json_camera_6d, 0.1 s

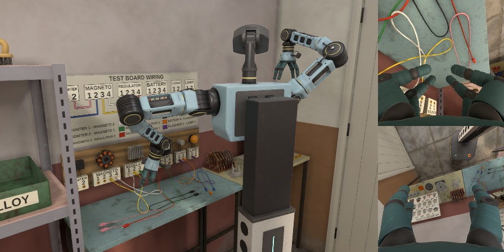R 541 -272 1507, 1 98 22, -93 9 -37, 112, tips 19 -66 131, 19 66 131, -19 66 131, -19 -66 131. L -211 277 1315, -34 93 16, 15 22 -96, 29, tips 19 23 109, 19 -23 109, -19 -18 131, -19 18 131. Base. Camera 692, -1 -98 -22
{"right": {"position": [0.541, -0.272, 1.507], "rotation": [0.378, 0.197, -0.905, -0.926, 0.088, -0.368], "gripper": 0.112, "thumb": [0.019, -0.066, 0.131], "index": [0.019, 0.066, 0.131], "middle": [-0.019, 0.066, 0.131], "ring": [-0.019, -0.066, 0.131]}, "left": {"position": [-0.211, 0.277, 1.315], "rotation": [0.931, 0.300, 0.209, 0.146, 0.219, -0.965], "gripper": 0.029, "thumb": [0.019, 0.023, 0.109], "index": [0.019, -0.023, 0.109], "middle": [-0.019, -0.018, 0.131], "ring": [-0.019, 0.018, 0.131]}, "base": [0.000, 0.000, 0.000]}

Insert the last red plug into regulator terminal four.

{"right": {"position": [0.540, -0.272, 1.507], "rotation": [0.378, 0.196, -0.905, -0.926, 0.089, -0.368], "gripper": 0.112, "thumb": [0.019, -0.066, 0.131], "index": [0.019, 0.066, 0.131], "middle": [-0.019, 0.066, 0.131], "ring": [-0.019, -0.066, 0.131]}, "left": {"position": [-0.230, 0.301, 1.264], "rotation": [0.850, 0.243, 0.468, 0.429, 0.197, -0.882], "gripper": 0.030, "thumb": [0.019, 0.023, 0.109], "index": [0.019, -0.024, 0.109], "middle": [-0.019, -0.018, 0.132], "ring": [-0.019, 0.018, 0.131]}, "base": [0.000, 0.000, 0.000]}
